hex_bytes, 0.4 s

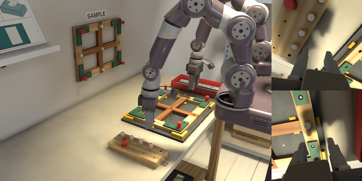R 312 560 1341, 0 100 0, 56 0 83, 46. L 64 558 949, 2 100 1, 21 -1 98, 36. Base. Camera 647, 1 40 91, 100 -2 0

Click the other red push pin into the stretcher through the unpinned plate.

8047FC80180080080082BAFA56D8777F4804B659E4800800800
